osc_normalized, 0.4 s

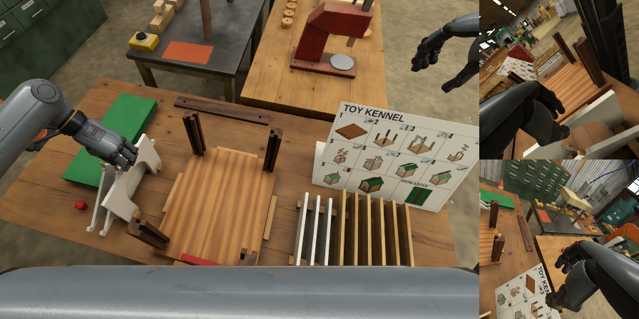R 480 -374 466, -1 1 -100, 90 43 0, 48, tips 17 14 124, 26 79 124, 6 79 124, -15 79 121. L 425 332 208, 0 0 -100, 26 97 0, 22, tips 17 -28 124, 25 -66 124, 6 -66 125, -14 -66 121. Base. Head 0 60. Camera 117 0 766, 50 0 -87, 0 -100 0

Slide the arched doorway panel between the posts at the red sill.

[0.001, -0.002, -0.002, -0.003, -0.003, -0.005, -0.01, 0.000, 0.000, 0.000, 0.000, 0.000, 0.000, 0.000, 0.000, 0.000, 0.000, 0.000, 0.000, 0.008, 0.002, -0.069, 0.000, 0.000, 0.000, 0.54, 0.000, 0.000, 0.000, 0.000, 0.000, 0.000, 0.000, 0.000, 0.000, 0.000, 0.000, 0.000, 0.000, 0.000, 0.000, 0.000, 0.000]
